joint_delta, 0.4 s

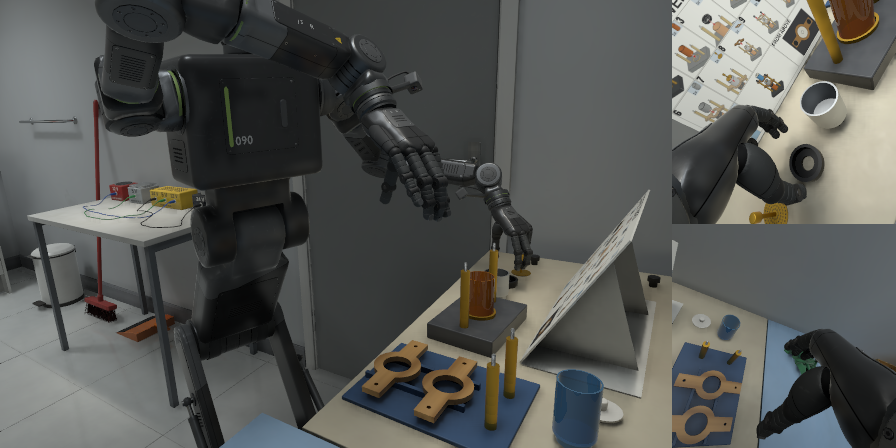R joints 114 8 -108 106 72 -75 102, 433 55 346, 0 0 -100, 100 0 0, 96, tips 15 -12 123, 21 106 124, 4 106 125, -13 107 122, -28 104 102. L joints -40 44 42 88 86 -57 -55, 221 590 71, 0 0 -100, -97 23 0, 74, tips 15 -2 124, 24 -91 125, 6 -91 125, -10 -41 66, -22 -39 59. Torso joints 374. Base. Camera 924 -410 503, -80 54 -27, 57 82 -5

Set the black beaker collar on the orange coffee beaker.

L522489472471496515473499t500500500i500500500m500500500r500500500l500500500 B500500500
